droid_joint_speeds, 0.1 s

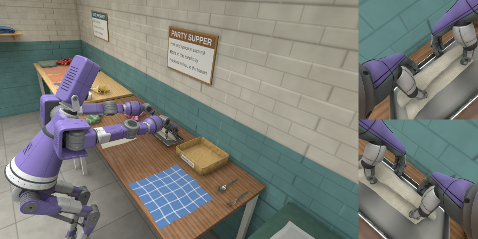R joints 111 -1 -75 16 75 -41 5, 779 -47 26, 6 11 -99, 97 21 8, 62, tips 15 8 125, 21 85 125, 4 85 125, -12 86 122. L joints 111 -3 -55 9 61 -43 -3, 780 68 26, 4 -10 -99, -98 20 -6, 62, tips 15 -8 124, 21 -85 125, 4 -85 125, -13 -86 121. Torso joints 341. Base. Camera -117 -1212 937, 57 68 -46, 79 -61 7

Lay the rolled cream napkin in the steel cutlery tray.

[-0.02, 0.08, -0.03, 0.15, -0.04, -0.01, 0.10, 0.35, 0.000, 0.000, 0.000, 0.000, 0.000, 0.000, 0.000, 0.000, 0.000, 0.000, 0.000, 0.000, 0.00, -0.01, -0.01, -0.01, 0.00, 0.00, 0.01, 0.35, 0.000, 0.000, 0.000, 0.000, 0.000, 0.000, 0.000, 0.000, 0.000, 0.000, 0.000, 0.000, 0.001, 0.000, 0.000, 0.00]
